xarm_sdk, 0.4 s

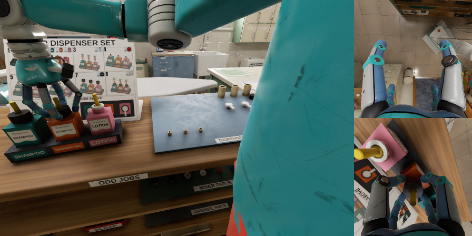R 548 -189 110, 1 -1 -100, 55 84 0, 46, tips 0 -30 123, 29 0 123, 0 29 123, -29 0 123. L 436 285 323, 0 0 -100, 0 -100 0, 126, tips 0 73 123, 73 0 123, 0 -73 123, -73 0 123. Base. Head -58 31. Camera 124 -76 280, 45 -73 -52, -85 -53 0
right.set_servo_cartesian([548.2, -189.3, 110.3, -179.8, 0.6, 146.9])
right.set_gripper_position(307)
right.move_thumb(0.0, -29.6, 123.3)
right.move_index(29.3, 0.0, 123.0)
right.move_middle(0.0, 29.4, 123.0)
right.move_ring(-29.4, 0.0, 123.0)
left.set_servo_cartesian([436.1, 285.2, 322.8, 180.0, 0.1, 0.0])
left.set_gripper_position(850)
left.move_thumb(0.0, 72.7, 123.1)
left.move_index(72.8, 0.0, 123.1)
left.move_middle(0.0, -72.8, 123.1)
left.move_ring(-72.8, 0.0, 123.1)
base.move(0.0, 0.0, 0.0)
head.move(-58.0, 31.0)

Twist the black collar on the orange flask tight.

right.set_servo_cartesian([548.4, -189.8, 110.7, -179.7, 0.6, 145.2])
right.set_gripper_position(240)
right.move_thumb(0.0, -24.2, 123.3)
right.move_index(24.3, 0.0, 123.0)
right.move_middle(0.0, 24.4, 123.0)
right.move_ring(-24.4, 0.0, 123.0)
left.set_servo_cartesian([435.9, 285.1, 322.9, 180.0, 0.1, 0.0])
